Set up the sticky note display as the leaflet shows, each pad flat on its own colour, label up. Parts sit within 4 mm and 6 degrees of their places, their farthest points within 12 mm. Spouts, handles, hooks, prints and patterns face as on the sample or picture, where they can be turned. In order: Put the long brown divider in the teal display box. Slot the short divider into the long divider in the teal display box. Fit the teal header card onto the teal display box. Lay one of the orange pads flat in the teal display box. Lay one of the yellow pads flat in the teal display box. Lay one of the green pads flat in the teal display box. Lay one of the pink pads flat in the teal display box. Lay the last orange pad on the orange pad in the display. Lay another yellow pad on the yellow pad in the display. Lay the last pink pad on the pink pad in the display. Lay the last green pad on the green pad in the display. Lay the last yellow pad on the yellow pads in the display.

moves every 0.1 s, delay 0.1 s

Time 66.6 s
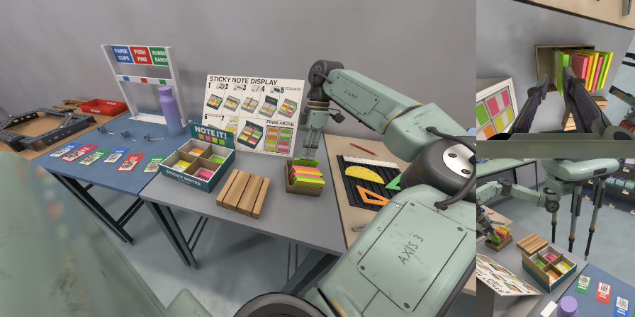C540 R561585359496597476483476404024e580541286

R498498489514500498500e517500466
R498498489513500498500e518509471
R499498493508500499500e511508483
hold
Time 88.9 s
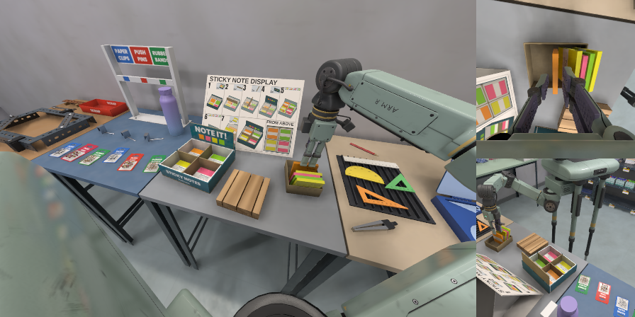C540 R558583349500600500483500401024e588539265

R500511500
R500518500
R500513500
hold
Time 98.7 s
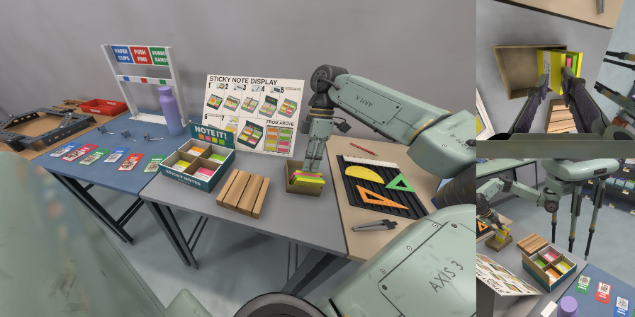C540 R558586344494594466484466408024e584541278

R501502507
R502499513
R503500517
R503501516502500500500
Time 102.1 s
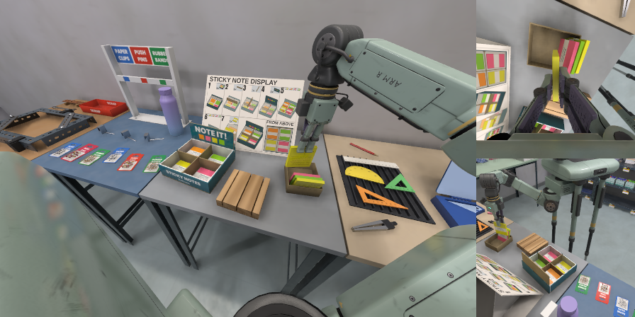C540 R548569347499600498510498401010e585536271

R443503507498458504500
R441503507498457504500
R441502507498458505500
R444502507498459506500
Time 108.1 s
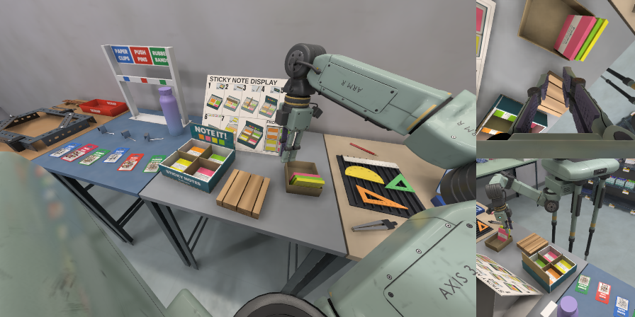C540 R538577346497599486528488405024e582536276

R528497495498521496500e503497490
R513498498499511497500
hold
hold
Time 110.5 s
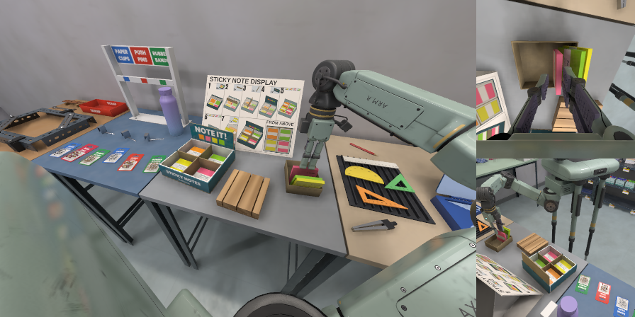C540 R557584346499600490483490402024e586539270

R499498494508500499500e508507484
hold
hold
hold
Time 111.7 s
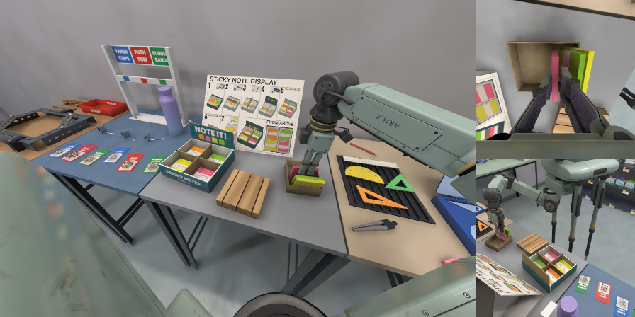C540 R556589343500600500483500401010e591543261

hold
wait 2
R500492500
R500482500
R500468500
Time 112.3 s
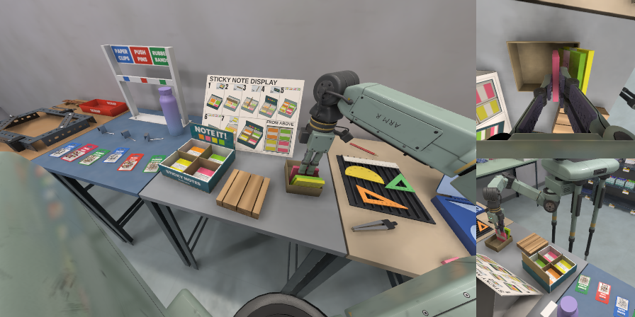C540 R556588343500600500483500401010e591542261

R499459500500499500500
R489464501499491501500
R478474501498480501500
R465488502497467501500e494505526
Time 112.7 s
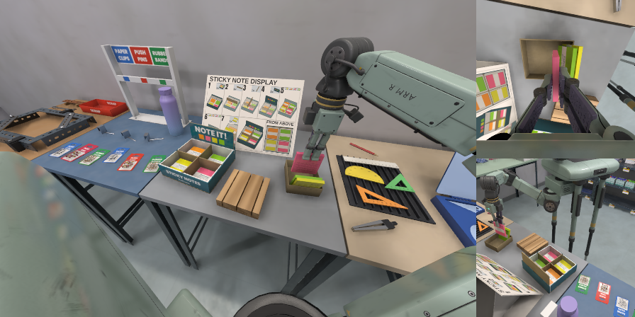C540 R555572344499600500489500401010e587536263

R454498503497456503500
R449503504497453504500
R448503503498452504500
R449503502498452505500
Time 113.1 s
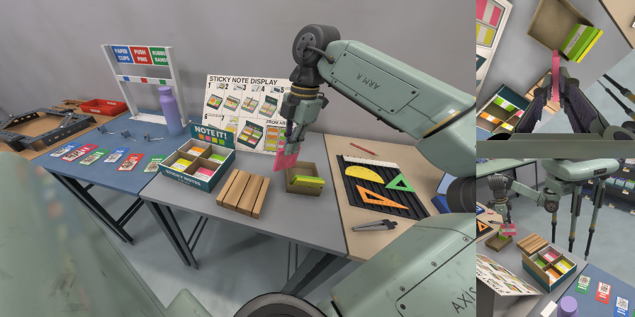C540 R536569345498600495547496412010e584539277

R449503503498452506500
R449503504498452507500e479507535
R448503503499452507500e475504534
R449502502499452508500e473507534
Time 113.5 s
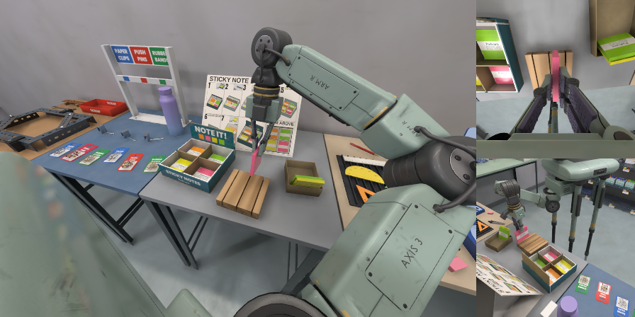C540 R514571346495599489594501466010e576544293

R451502503499453509500e472504530
R450503503500453510500e469506530
R449502502501453510500e468502526
R449502503501453511500e465504526
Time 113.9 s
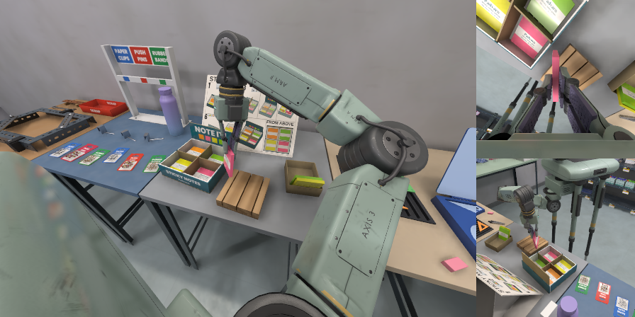C540 R491572347493598483592513537010e563546308

R453502503501456511500e466504523
R464503502501467509500e474499514
R476501501501478506500
R489500500501489503500
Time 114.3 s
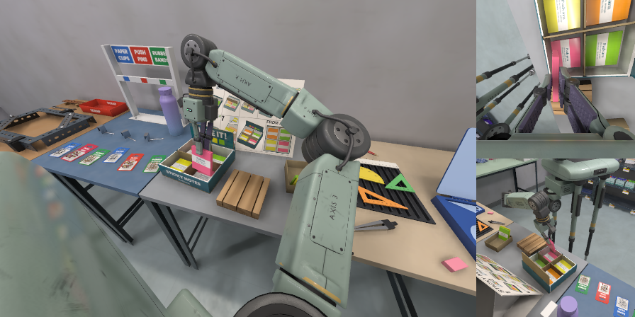C540 R472573348490597478550524583010e549547317

R497500501500497501500
hold
hold
R500506499
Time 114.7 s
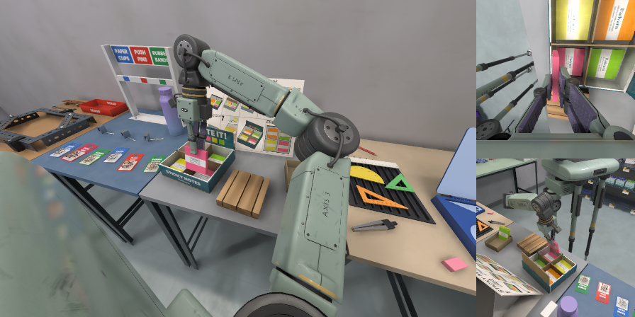C540 R468573349490597478541524588010e546547318

R500513498
R499522497
R498528496
R499525496
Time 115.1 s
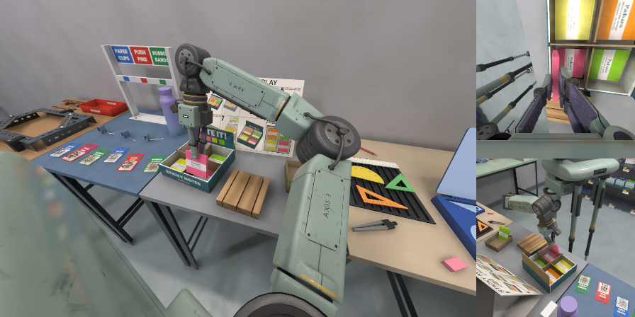C540 R468578348490597478541524588010e548550319

R499516498500500500504
R500508499
R500503499
hold
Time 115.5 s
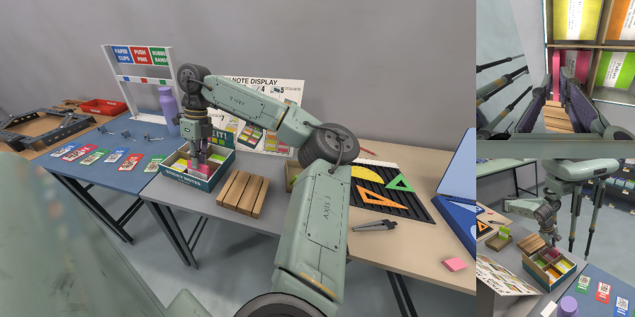C540 R468586347490597478541524588014e550553319

R500500500501500500508
R501501503506500498500
R502503505510500496516
R502505505512500494500
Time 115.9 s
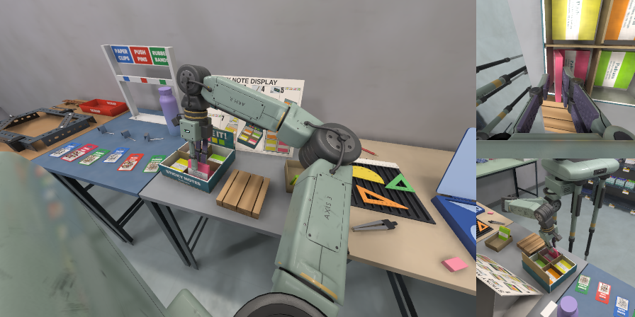C540 R468587347491598482541520589022e550553318

R502506505512500494517
R502506504510500495500
R502507504509500497512
R502509504506500498500
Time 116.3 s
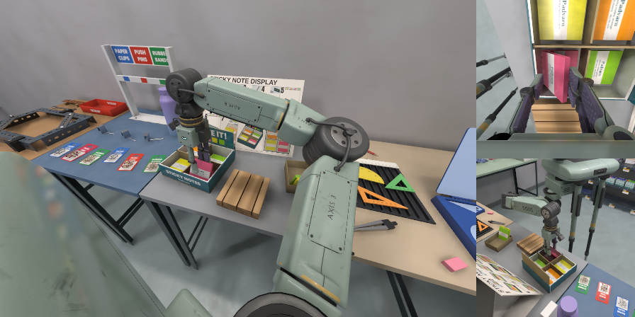C540 R469589349500600498542502591042e550548317

R502509503503500498500
R501506502
hold
hold
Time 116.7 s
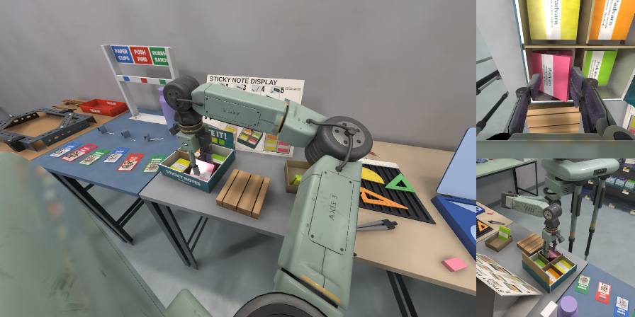C540 R470593350503600505542495591050e551548316

hold
hold
hold
R499500499
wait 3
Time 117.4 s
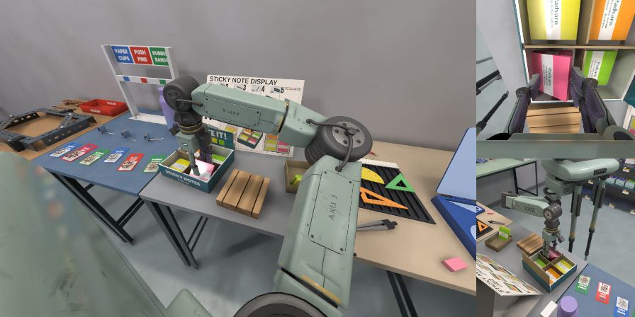C540 R469593350502600505542495591050e551548316

R500492500
R504485500499504500474
R522486498498522501500
R542490496496541502500
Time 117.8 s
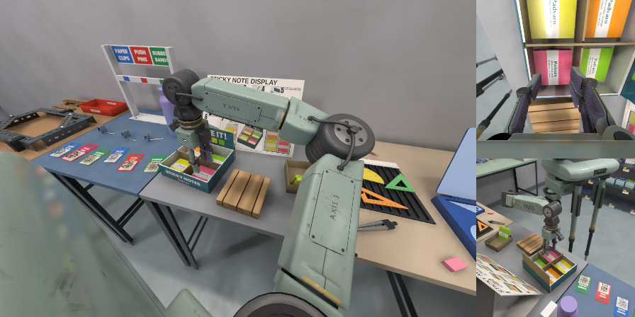C540 R471589350502600504548496588047e551547316

R552492494494550502500
R551492494493551500500
R550492494493550498500
R551492494493551497500e525489468
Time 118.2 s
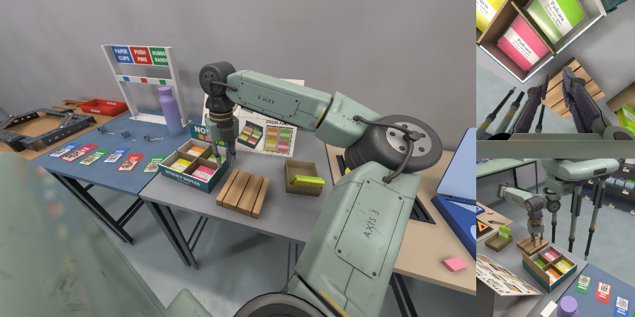C540 R490585348500600495591502542024e565542304

R552492494492551496500e524499474
R551492494492550495500e519497475
R550492494492550493500e514491473
R550492494492550491500e513496477
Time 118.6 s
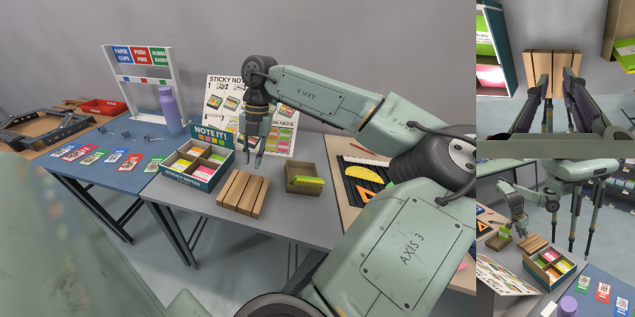C540 R515581345497599483590496457024e575539290

R552492494491550490500e509492478
R551492494491549489500e505488479
R550491494491549487500e505494484
R547492494491546487500e503494488
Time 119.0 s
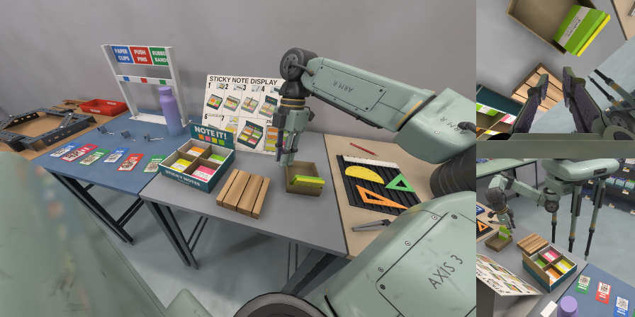C540 R538577342495596473533476409024e580535280

R537495496493535490500
R526496497495524492500
R511498499497511495500
R503500500
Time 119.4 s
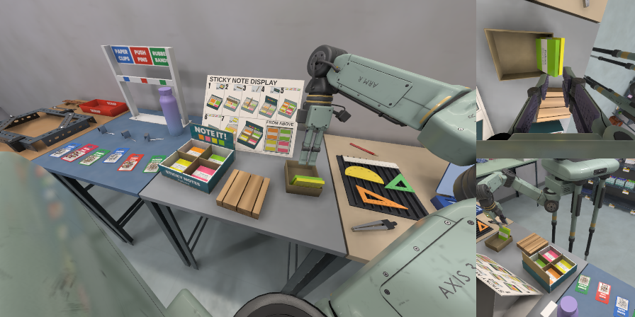C540 R552575340494594466485466407024e580532275

hold
hold
R506510497
R511520495
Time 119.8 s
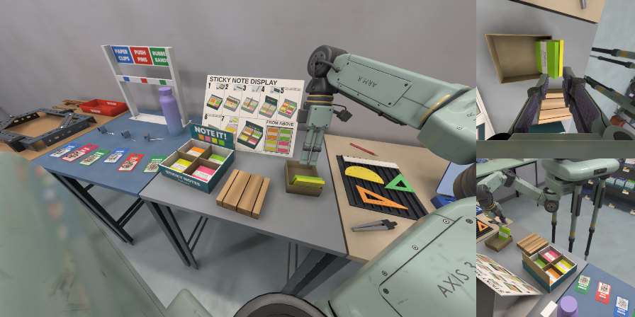C540 R553575340494594466484465408024e580532275

R511526495
R506525498
R502518499
R500508500
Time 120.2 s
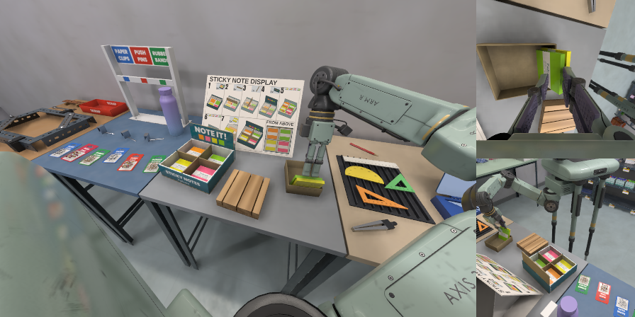C540 R557585339494594466484465408024e584536273

R500502501
R501500503
R502500508
R502499512
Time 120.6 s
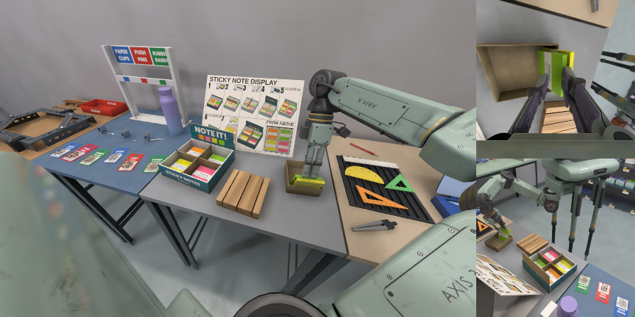C540 R557587340494594466484465408025e584537273

R502500515
R503500515502500500500
R502497510508500499500
R500493503515500497500e509500479
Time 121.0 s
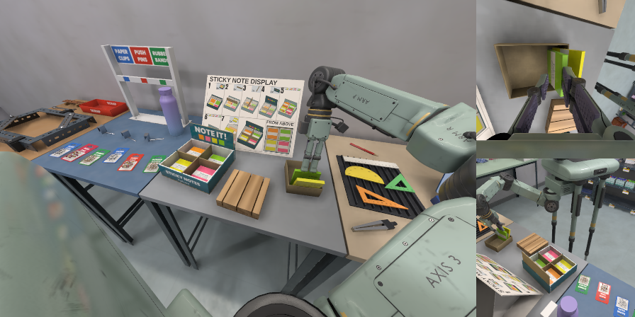C540 R558587345494594466484466407024e582538278

R499492495517500497500e515505471
R498495490515500498500e515505468
R498498488514500498500e515509469
R498499489512500498500e515515475
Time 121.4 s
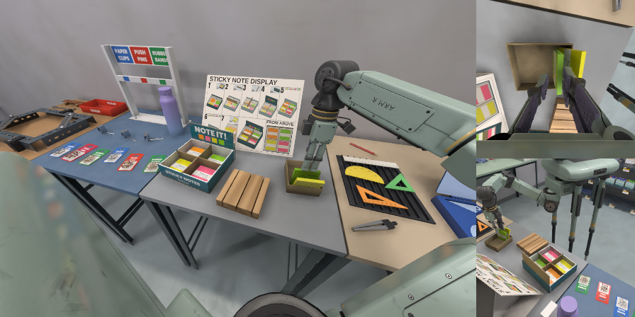C540 R557584343499600491483491402024e587538267

R499499494507500499500e509510485
R500499498502500500500e503504496
hold
hold
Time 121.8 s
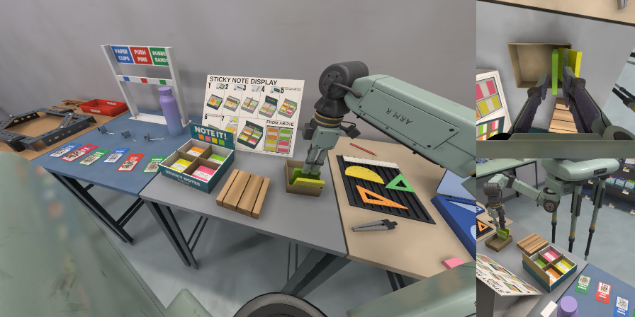C540 R557584340500600500483500401024e591542259

hold
R500510500
R500519500500501500483
R501514500
hold
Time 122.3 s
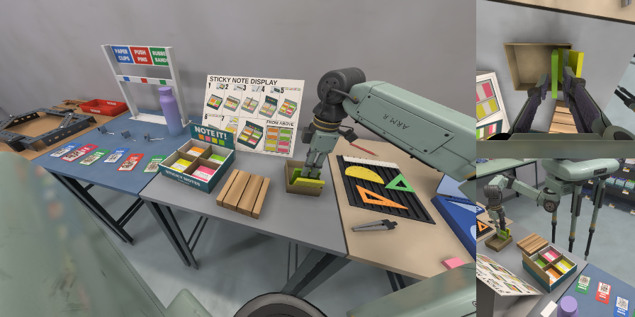C540 R557588340500600500483500402024e592544259

R500500500
hold
hold
hold
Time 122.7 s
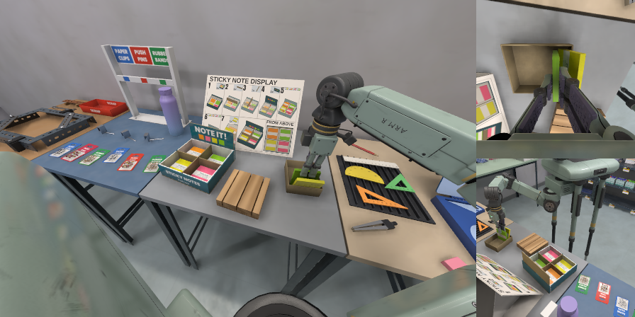C540 R557589340500600500482500402010e592545259

hold
R500492500
R500482500
R500469500
R498461501500498500500
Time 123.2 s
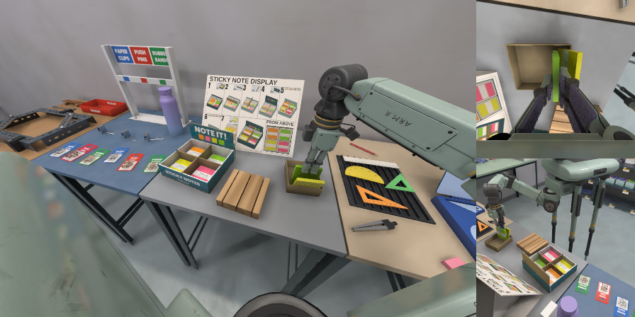C540 R557583340500600500482500402010e592543259

R490464503499490501500
R480474507498480501500
R468487512497467501500e492504534
R459498516497456502500
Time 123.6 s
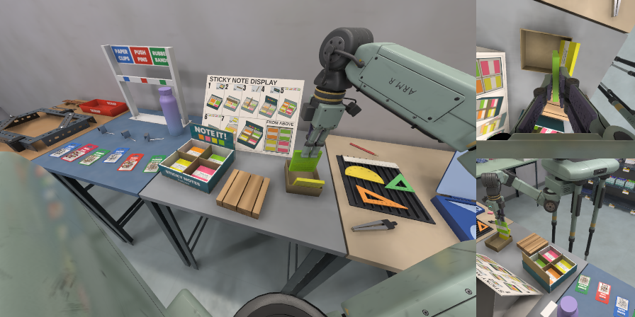C540 R551569343499600498504498400010e587537264

R454503518497452504500
R453503517497452505500
R454503517498451505500
R454503517499451506500e477506537
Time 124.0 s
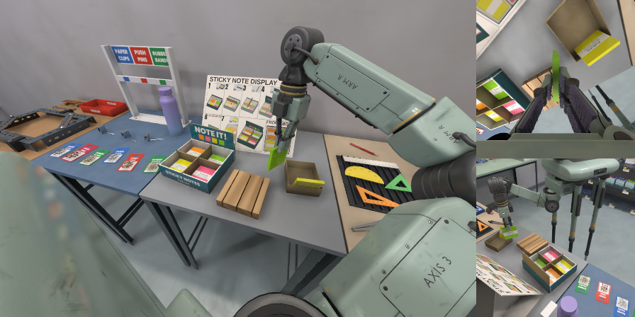C540 R531570350497600492570497428010e582542283

R455503516499453507500e475503534
R455502516499453507500e472501533
R454503517500453508500e470501531
R454503517500453509500
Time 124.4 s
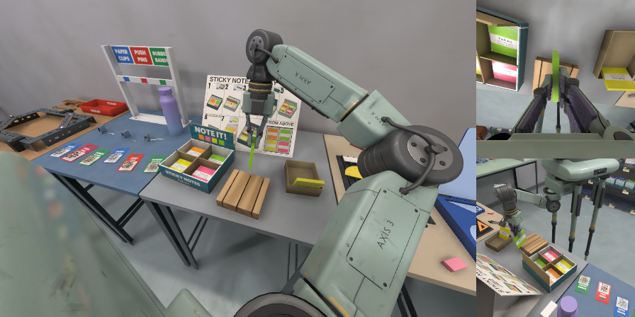C540 R511571358494599486600505493010e570544300

R455502516500453509500e466504529
R456503516501453510500e464503527
R456502516501454511500e463502523
R458503516501457510500e462501520
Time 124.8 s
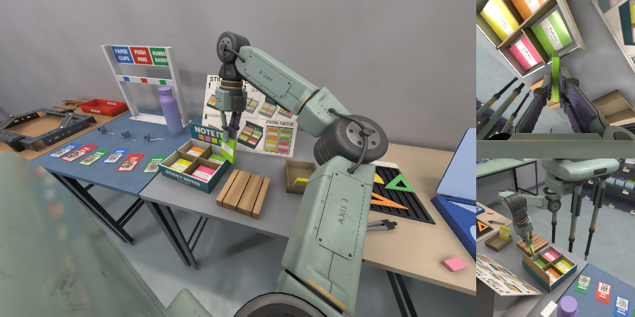C540 R491572365491598481578519560010e555546313

R468501512501467508500e470502514
R478501507501477506500
R490501504501488504500
hold
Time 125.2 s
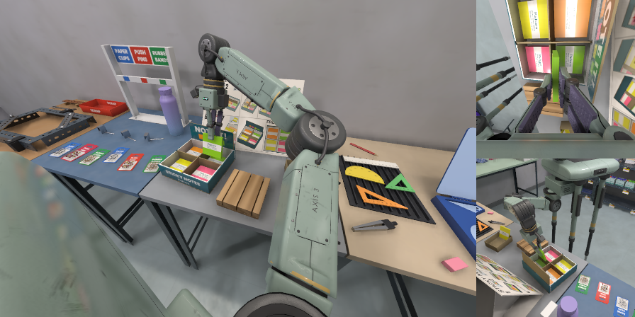C540 R478573369490597477541525588010e541547320

hold
hold
R500505499
R499512498
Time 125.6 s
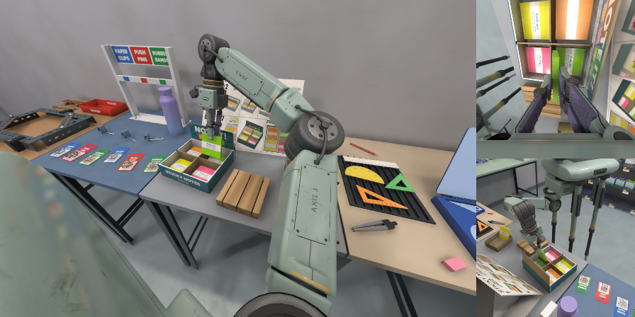C540 R478573369490597478540525588010e540547321

R499522497
R498528496500501500500e512503496
R498525496e511499495
R499516497500500500504
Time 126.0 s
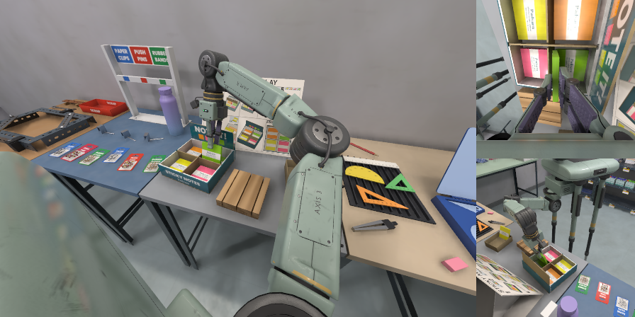C540 R477582368490597478541525588010e544550320

R499508498
hold
hold
R501500500501500500508
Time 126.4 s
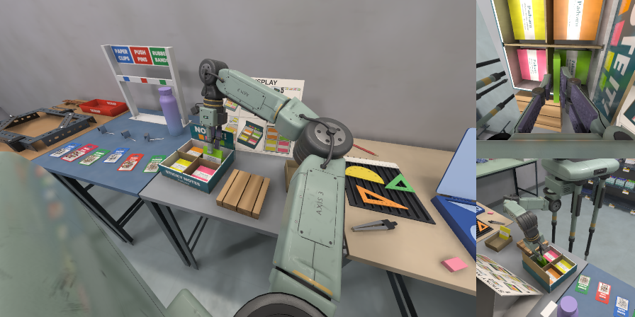C540 R477586367490597478541525588014e546551320

R501501503506500497500
R502503505510500495516
R502504505512500495500
R502506505512500495517
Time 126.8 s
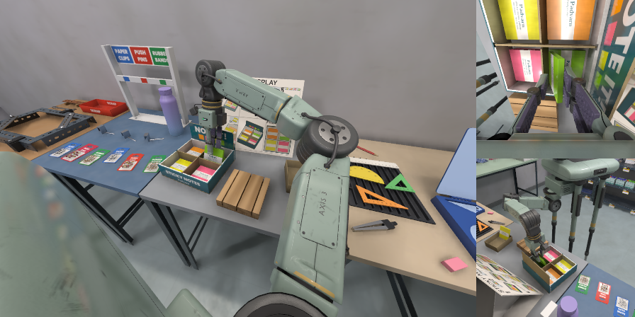C540 R478587369494599488542513590029e547549319

R502507504511500495500
R502508504509500496512
R502508504506500497500
R502509504
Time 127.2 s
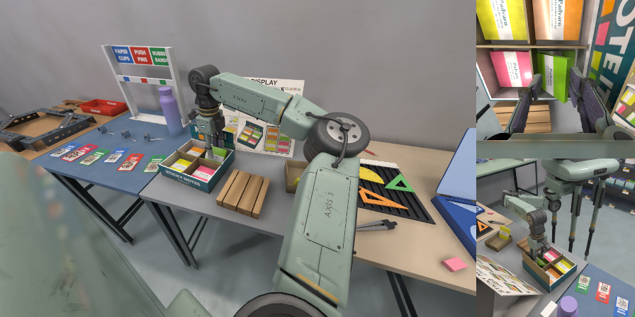C540 R479591371501600503542497591049e549546316

hold
hold
R500500500
hold
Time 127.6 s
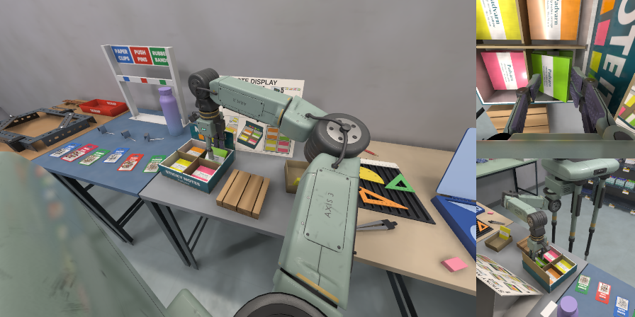C540 R479593371502600504542495591050e550547316

R500499500
R500493500
R501484499501501500474
R505475498501506500500
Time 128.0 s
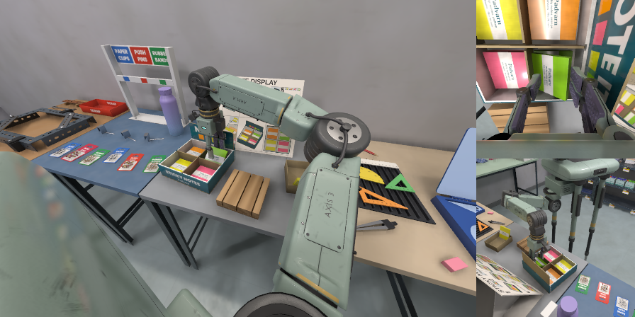C540 R479590371502600504542495590050e550546316

R512470495500513500500
R525478489500527502500
R538489483500542502500e530494478
R544495481500548502500e536502476
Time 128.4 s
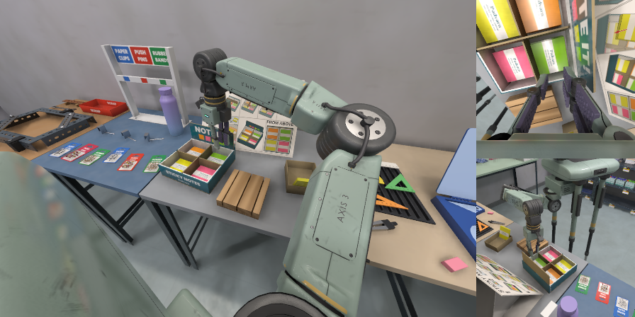C540 R487580368502600505568495573024e553540311

R545496480499550503500
R543496480499549502500e532498470
R544496481499549502500e530501471
R545497481499550502500e528497466
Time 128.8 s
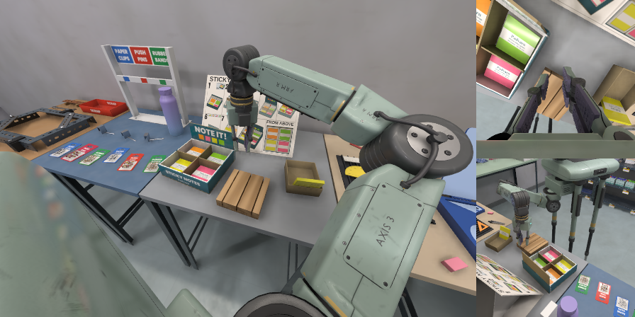C540 R506578359501600503600499507024e568539299

R545496480499550501500e525494463
R543495480499549501500e523501467
R545495481499550501500e521499464
R545497481499550501500e516493461
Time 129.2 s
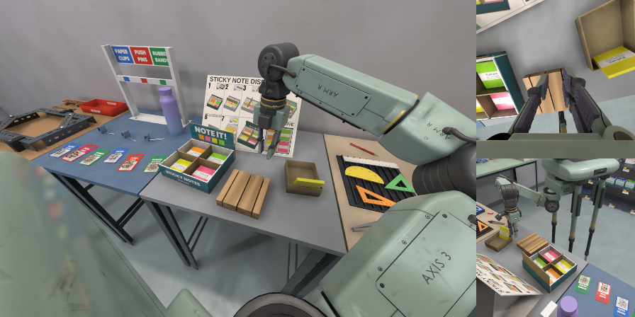C540 R526576351500600502577501437024e580539284

R544496480499549501500e515499465
R543495481499549500500e513501467
R542496482499547500500e508495466
R531497486499535500500
